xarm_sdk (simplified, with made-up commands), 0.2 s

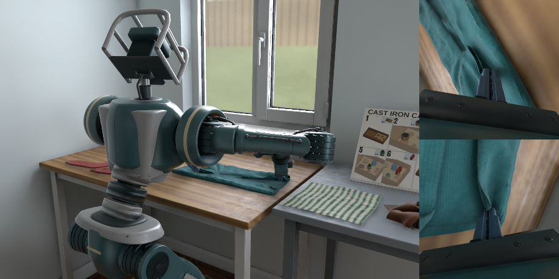R 494 -249 783, 52 24 -82, 68 46 57, 2. L 373 81 793, 35 -43 -83, -54 63 -56, 2. Base. Camera -810 -861 1291, 78 57 -24, 59 -81 -1
right.set_servo_cartesian([494.5, -249.4, 783.3, 145.2, 4.3, 121.2])
right.set_gripper_position(19)
left.set_servo_cartesian([373.3, 81.4, 792.7, -146.0, -0.6, -140.0])
left.set_gripper_position(19)
base.move(0.0, 0.0, 0.0)

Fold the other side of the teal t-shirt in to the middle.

right.set_servo_cartesian([494.5, -249.6, 783.1, 145.2, 4.4, 121.2])
right.set_gripper_position(135)
left.set_servo_cartesian([373.4, 81.4, 792.9, -146.1, -0.6, -140.0])
left.set_gripper_position(97)
base.move(0.2, 0.0, 0.0)
